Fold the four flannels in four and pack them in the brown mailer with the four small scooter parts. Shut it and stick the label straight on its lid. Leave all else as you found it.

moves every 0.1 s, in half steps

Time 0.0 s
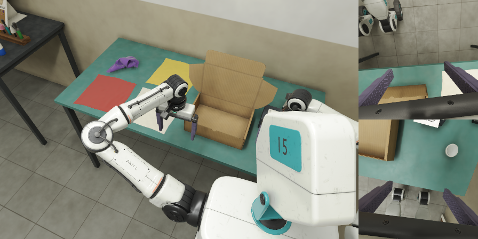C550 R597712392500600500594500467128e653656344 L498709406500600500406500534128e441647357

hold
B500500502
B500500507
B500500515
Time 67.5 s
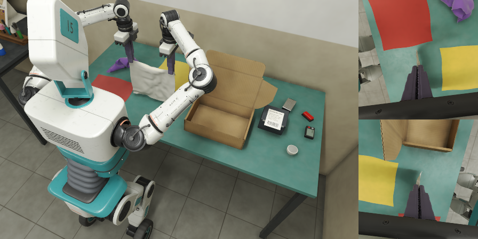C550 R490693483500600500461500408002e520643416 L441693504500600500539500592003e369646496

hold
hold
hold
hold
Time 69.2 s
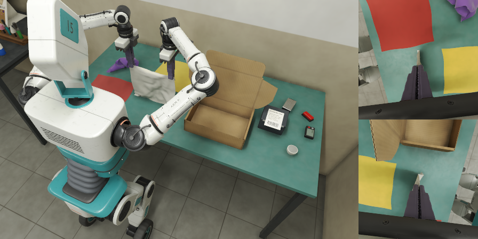C550 R490701482500600500461500408002e523646415 L440701503500600500539500592003e367650498

R496522489 L495524488
R494520484 L494520484
R491518479 L491516479
R488516474 L488516474e485498501
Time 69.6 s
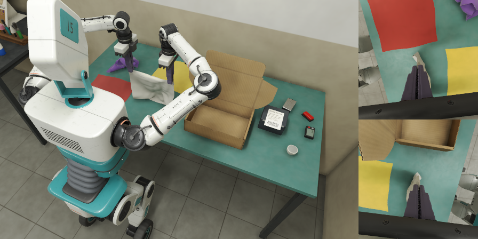C550 R489705478500600500461500408002e525648413 L438705500500600501539499592003e365652500

R487516470 L489518471
R487518468 L487518470
R487522468 L487522468
R485528468 L486528466
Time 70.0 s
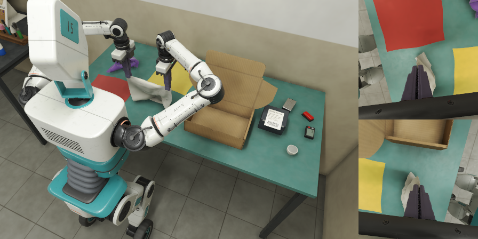C550 R486709472500600500461500408002e527650409 L436710493500600501539499592003e361652500

R484532463 L484532463
R483536459e511506480 L483536459
R481540458 L482540457
R481540458 L481540458
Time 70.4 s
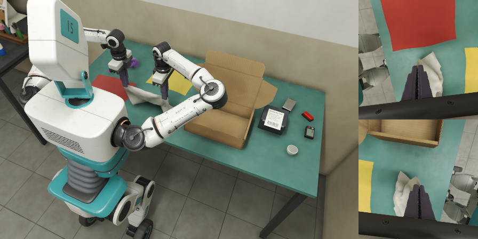C550 R482717463500600500461500408002e530651405 L432717484500600501539499592003e359654501

R483540459 L483540461e493506502
R485540461 L485540461
R486540466 L486538466
R489538471 L489538471
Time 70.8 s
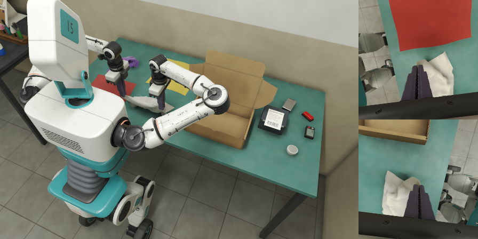C550 R479726455500600500461500408002e532655402 L428726476500600501539499592003e358656502

R491532479 L491534479
R495528488 L495528488
R499524498 L499524498
R502522507 L502522507
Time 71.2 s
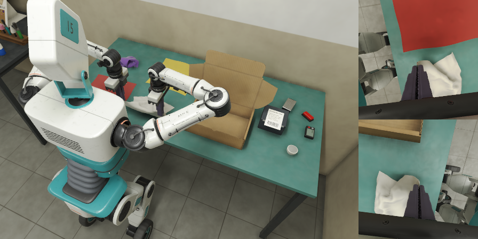C550 R477733452500600500461500408002e533657402 L427733473500600500539500592003e359659503

R506518516e498500510 L506518516
R509516521 L509516521
R510514525 L510516525
R512516526 L512514528
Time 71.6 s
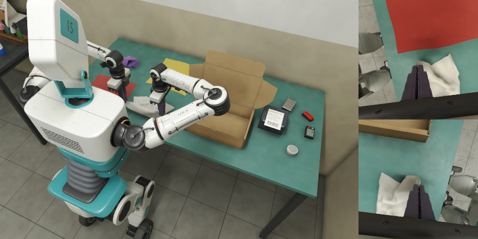C550 R479736456500600500461500408002e533658405 L429737477500600500539500592003e359662504

R512516526 L512514528
R510516525 L510518525
R509518523 L509518523
R507520520 L509518521
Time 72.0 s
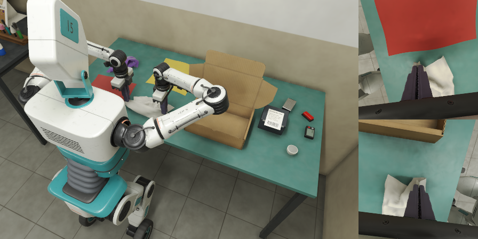C550 R481740461500600500461500408002e533660408 L431740483500600500539500592003e360664504

R509520521 L510520519e504506501
R509520521 L508522518
R508520518 L507520520
R508522518 L507522520
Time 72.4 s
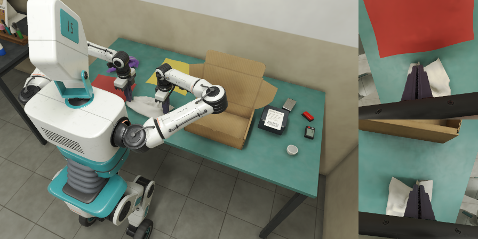C550 R483745466500600500461500408002e532662410 L433745487500600500539500592003e361667505

R508524518 L508524518
R508522518 L508522518
R505512512 L504512511
hold
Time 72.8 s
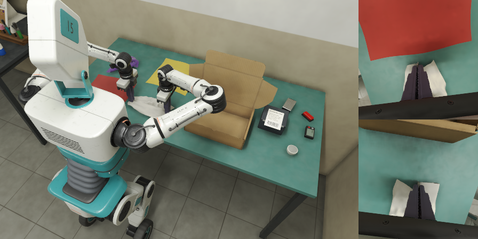C550 R485749469500600500461500408002e532665413 L435749491500600500539500592003e362669505

L500500500
hold
R500496500 L500496500
R497480495 L497480495
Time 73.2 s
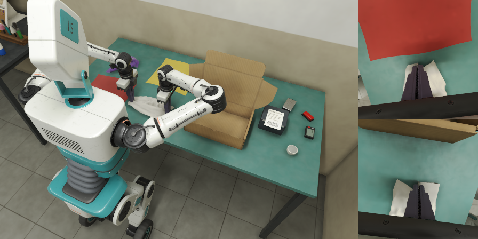C550 R485749469500600500461500408002e532664413 L435749491500600500539500592003e362669505

R496462489 L494462490
R496454489e499474485 L495454488
R496454491 L496454491
R498454493 L498454493
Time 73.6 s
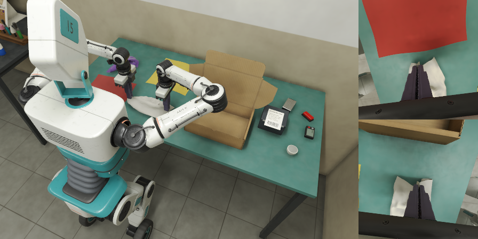C550 R484740467500600500461500408002e532660410 L434740489500600500539500592003e360665504

R499454496 L499454496e498472493
R500456498 L499454498
R499456498 L498456500
R500456498 L500456500
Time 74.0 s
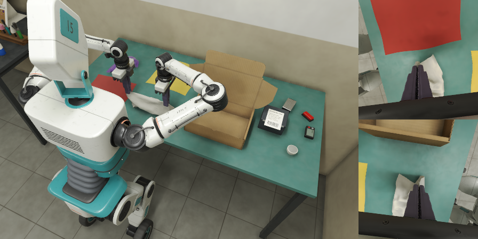C550 R484730466500600500461500408002e531656408 L433730488500600500539500592003e360660503

R502456500 L500456500
R501454504 L501454502
R502454509 L504454507
R507452514 L506454516
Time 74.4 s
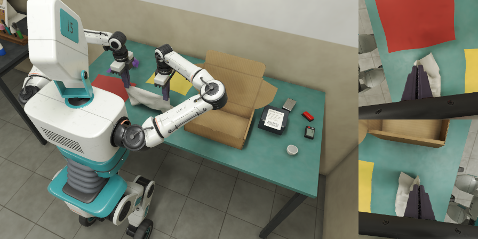C550 R484719467500600500461500408002e530653407 L434720489500600500539500592003e360656502

R509454521e486478507 L507452520e506478491
R510454527 L510452525e509476490
R511454529 L513454530e513480491
R515456532 L515456532
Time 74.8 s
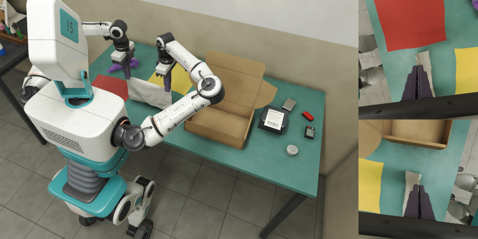C550 R486709473500600500461500408002e527649410 L436709494500600500539500592003e362651500

R515458532 L515458532
R513462532 L513462532
R513466530 L511468531
R513472530 L513472530
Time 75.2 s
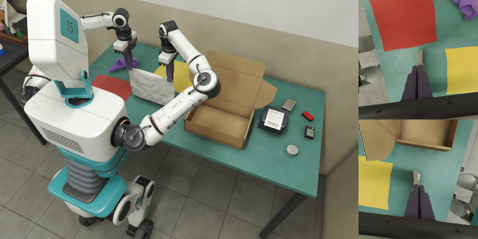C550 R490701479500600500461500408002e524646414 L439701501500600500539500592003e365649498

R512474528 L512474528
R512478528 L512476528
R512480528 L512480528
R514482528 L511482529
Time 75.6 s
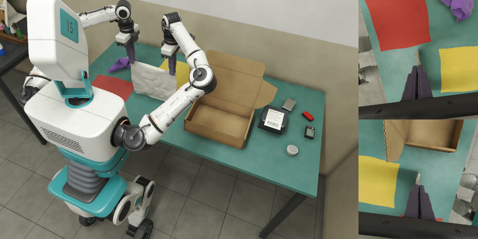C550 R492695486500600500461500408002e520645418 L441695507500600500539500592003e370648497

R512486528 L512484528
R506492516 L508492516
L503498505
R500498500
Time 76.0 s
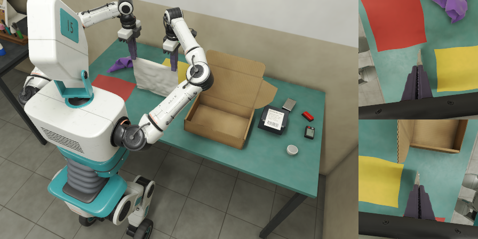C550 R494693489500600500461500408002e518644421 L443693511500600500539500592003e373648496

hold
hold
hold
hold
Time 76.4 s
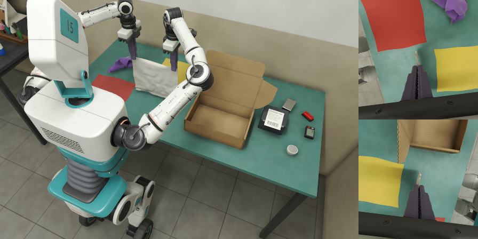C550 R494693489500600500461500408002e518644421 L443693511500600500539500592003e373648496

hold
hold
hold
hold
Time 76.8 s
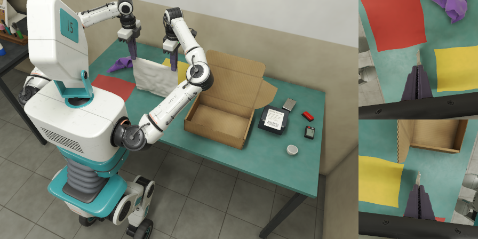C550 R494693489500600500461500408002e518644421 L443693511500600500539500592003e373648496

hold
hold
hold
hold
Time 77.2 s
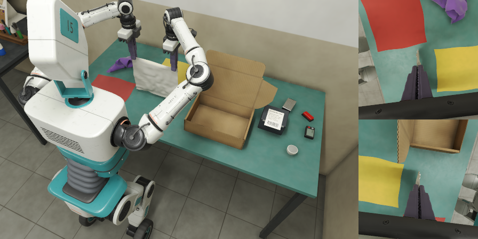C550 R494693489500600500461500408002e518644421 L443693511500600500539500592003e373648496

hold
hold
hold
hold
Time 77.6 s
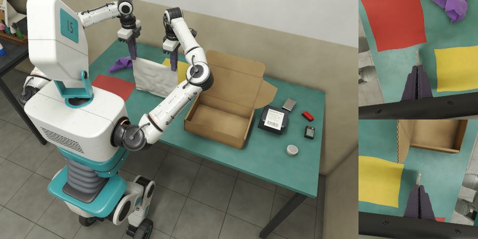C550 R494693489500600500461500408002e518644421 L443693511500600500539500592003e373648496

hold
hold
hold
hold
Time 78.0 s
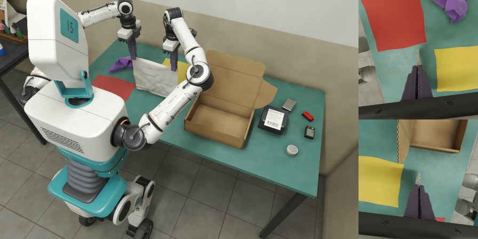C550 R494693489500600500461500408002e518644421 L443693511500600500539500592003e373648496

R498504493 L496502493
R495506486 L493506486
R492506484 L494508484e485496501
R492506482 L494508482
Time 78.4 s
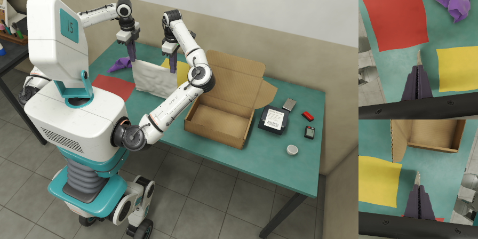C550 R492695486500600500461500408002e519645419 L442695508500600500539500592003e371647496

R492508482 L492506482
R492508482 L490508481
R492508482 L490510481
R493508480e506496485 L493510480
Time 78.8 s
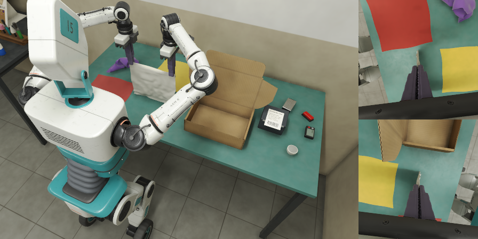C550 R491696482500600500461500408002e522645416 L440697504500600500539500592003e368648497

R491510479 L493508480
R491510477 L491508477
R491508477 L491508477
R489508477 L489508477
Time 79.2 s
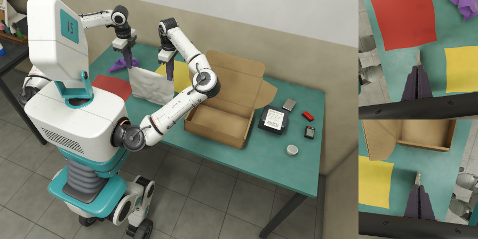C550 R489698477500600500461500408002e523645413 L438698499500600501539499592003e365648498

R489510477 L489510477
R491510477 L489510477
R491510477 L491510477e488494499
R489512477 L491512477
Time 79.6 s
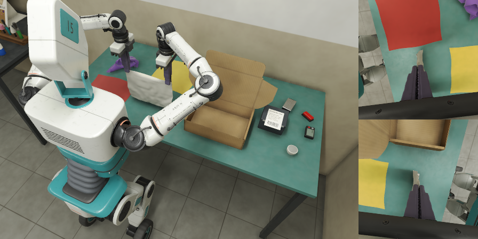C550 R487701472500600500461500408002e525646410 L436701494500600500539500592003e362648498

R490512475 L489512477
R489512477 L490512475
R489514477 L490514475
R491514475 L489516477
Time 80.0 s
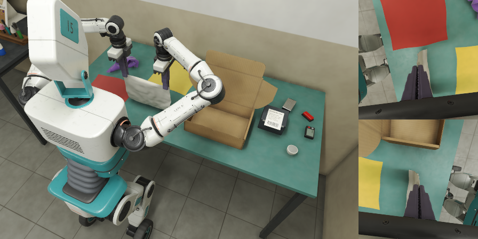C550 R484704467500600500461500408002e527647407 L433704489500600501539499592003e360648498

R491516475 L491516477
R489516477 L491516477
R489518477 L489518477
R489520477 L489518477
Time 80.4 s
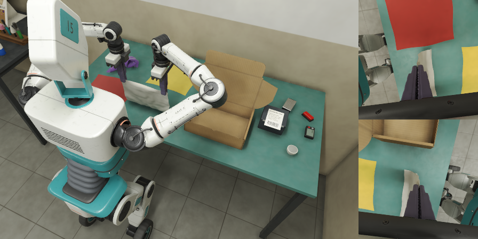C550 R482707462500600500461500408002e529648404 L431708484500600500539500592003e359649499

R491520475e505500487 L490520475
R490520475 L490520475
R490522475 L490522475
R489524477 L491524475
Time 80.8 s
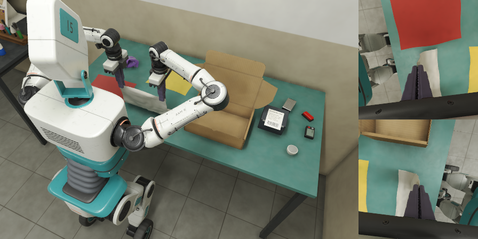C550 R480712457500600500461500408002e530649401 L429712478500600501539499592003e357650500

R489524477 L489524477
R490524475 L489524477
R490526475 L490526475498500500500e498502500
R490526475 L490526475
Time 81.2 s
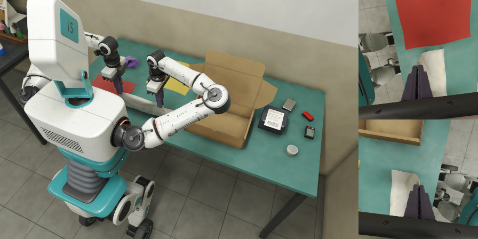C550 R477718451500600500461500408002e532651399 L427718473500600500539500592003e357651500

R490528475 L490526475
R490528475 L490528475
R490528475 L490530475
R489526477 L489528477
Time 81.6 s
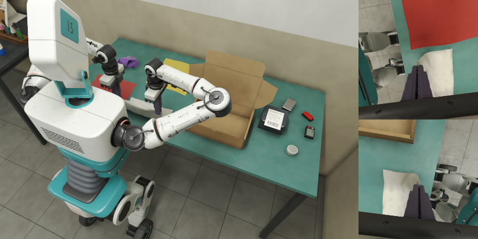C550 R475724446500600500461500408002e533653398 L425724467500600500539500592003e357653501

R493518486 L493516486
L497506495
R500500500
L500500500
hold
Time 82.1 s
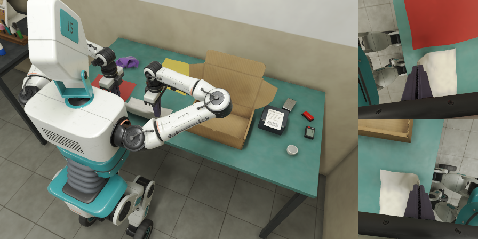C550 R475725445500600500461500408002e533654398 L424725466500600500539500592003e357654501

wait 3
R502506500 L502506500
R501514502e500498500 L501514502
R501518504 L501516504
R503516505 L502516507
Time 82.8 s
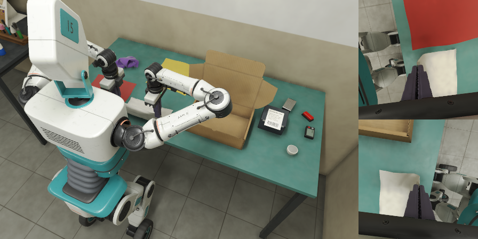C550 R475728445500600500461500408002e533654398 L424728467500600500539500592003e358655502

R504514509 L504516509
R507514514 L505514514
R507514520 L507514520
R510514525 L512514528
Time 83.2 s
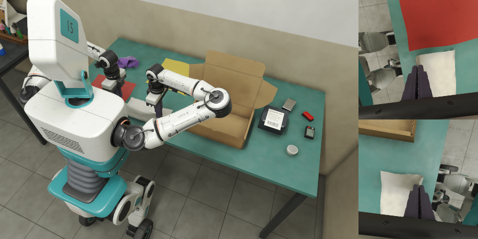C550 R476731448500600500461500408002e534656400 L425731470500600500539500592003e358657502

R513514530 L513514530
R513514530 L513512530e504504501
R513514530 L511514529502500500500
R512514528 L512514528
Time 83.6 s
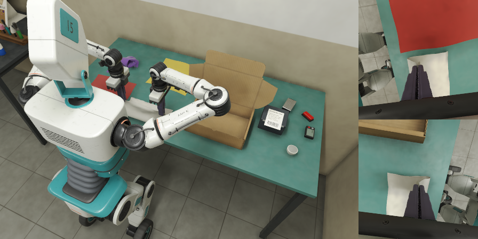C550 R479734454500600500461500408002e533657403 L428734476500600500539500592003e359659503

R510516525 L510518525
R510518525 L510518525
R509520523 L511518523
R511520523 L509520521
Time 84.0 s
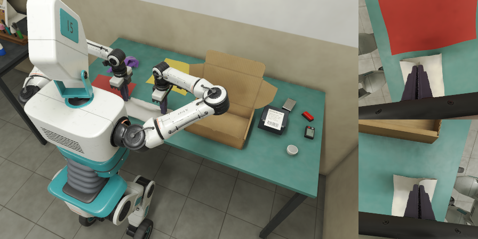C550 R481738460500600500461500408002e533659406 L431738481500600500539500592003e359662504

R509520523 L509522523
R509522523 L509522523
R509524521 L509522523
R509524521 L509524521
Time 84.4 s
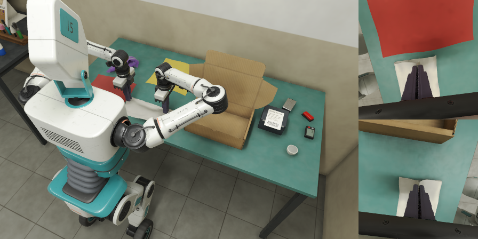C550 R483743465500600500461500408002e532662410 L432743486500600500539500592003e360665505

R509524521e495504513 L509526521
R508524518 L508524518
R505514512 L505514512
L501504504
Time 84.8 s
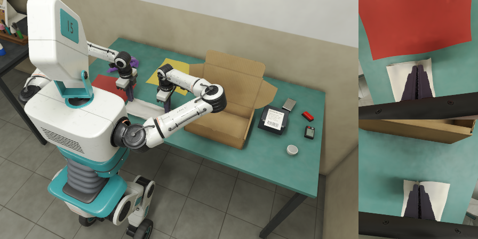C550 R485748468500600500461500408002e532663412 L434747490500600500539500592003e362668505

hold
hold
hold
R496504501 L496502499
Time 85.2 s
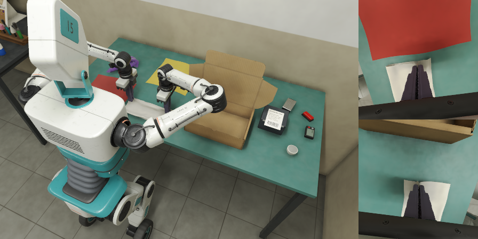C550 R485747469500600500461500408002e532663412 L434747490500600500539500592003e361668505

R494508501 L494506501
R494508501 L494508501
R496504499500500500513 L496506501500500500513
R498502500
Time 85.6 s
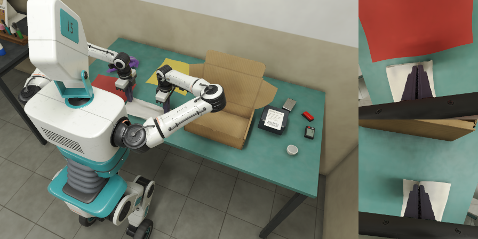C550 R484749469500600500461500408002e531663413 L433749490500600500539500592003e360669505

hold
hold
hold
hold
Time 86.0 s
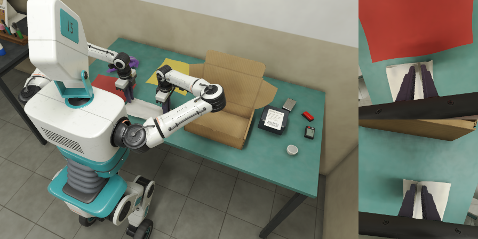C550 R484749469500600500461500408015e531663413 L433749490500600500539500592016e360669505

R500500502500500500515 L500500500500500500515
R501500502 L501500502
R501500504500500500515 L501500504500500500515
R503500505 L503500505
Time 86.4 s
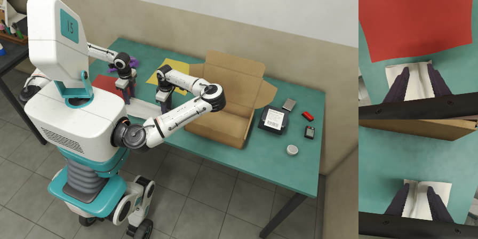C550 R484749469500600500461500408045e531664413 L433749491500600500539500592046e360669505

R502500507 L502500507
hold
hold
hold
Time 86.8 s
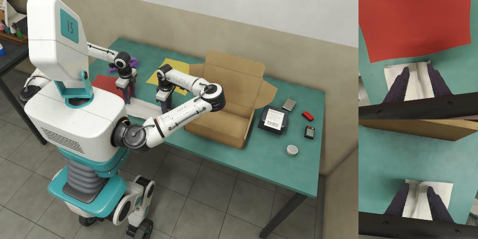C550 R484749470500600500461500408045e531664414 L433749492500600500539500592046e361669505

R497498497491500504500 L502498492491500504500e506498499
R491494496482500508500 L502494484482500508500e513502499
R489494495479500509500 L500494482479500509500
R490496491482500508500 L498496481480500507500
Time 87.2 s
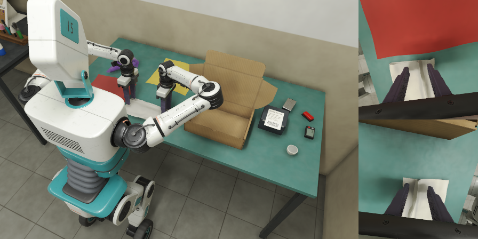C550 R482748469494599488461486409045e529664417 L433748488495599488539514591046e363670505

R492498490488500505500 L496498481486500505500
R493502488 L494502482
R494504484 L492504482
R493504480 L492506484
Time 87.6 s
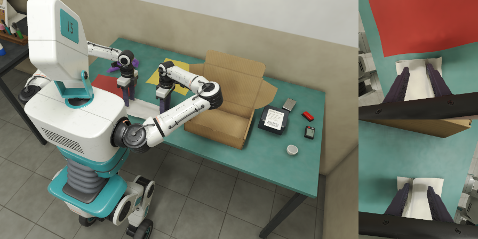C550 R481748466493598484461483409045e529665418 L432748484493598484539518590046e363671505

R494504482 L493506486
R495506486 L495506488
R496508491 L496508491
R498510493 L498508493
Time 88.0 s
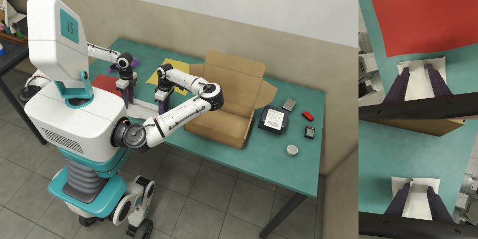C550 R480750463493599484461483409045e530665417 L431750482493598484539518591046e362672506

R497508495 L497508495
R499506498 L499506498
R500504500 L500504500
R503502505 L503502505
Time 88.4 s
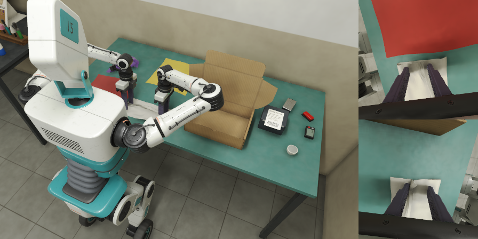C550 R479751463493599484461483409045e530666417 L431751482493598484539518591046e362672506

R506502510 L504502509
R507502514 L505502514
R506500518 L508502518
R507500520 L509502521
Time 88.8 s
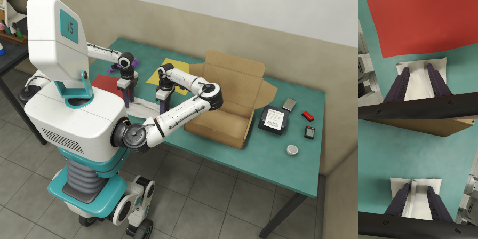C550 R481751466493599484461483409045e530666418 L432751485493598484539518591045e363673506

R507502520 L509502521
R507502520 L507502520e504496499
R508500518 L508502518
R507500514 L506502516
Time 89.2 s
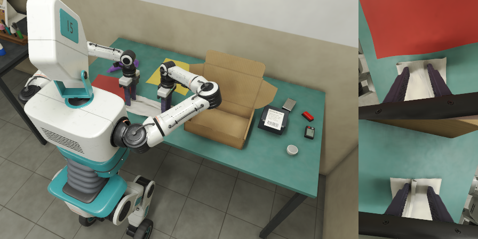C550 R482751470493598484461483409045e528667420 L434751489493598484539518591045e365673505

R505498512 L505498514
R505494512 L505494512
R504488509 L504488509
R502484507 L502484507
